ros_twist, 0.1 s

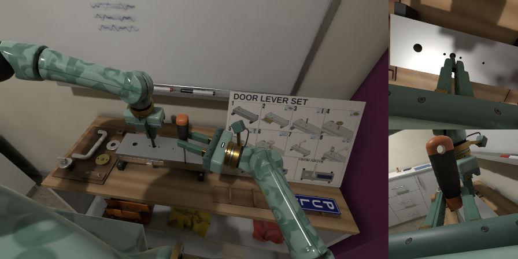R 436 -129 223, 25 97 -1, 97 -25 3, 27. L 514 6 139, 15 0 -99, 2 -100 0, 7. Base. Camera 105 -202 584, 72 10 -69, 15 -99 1

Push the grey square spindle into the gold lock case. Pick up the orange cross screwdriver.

right_twist: {linear: {x: 0.000, y: 0.000, z: 0.000}, angular: {x: 0.00, y: 0.00, z: 0.00}}
right_gripper: {position: 0.001}
left_twist: {linear: {x: 0.006, y: 0.002, z: -0.018}, angular: {x: 0.00, y: 0.00, z: -0.04}}
left_gripper: {position: 0.000}
cmd_vel: {linear: {x: 0.000, y: 0.000}, angular: {z: 0.00}}
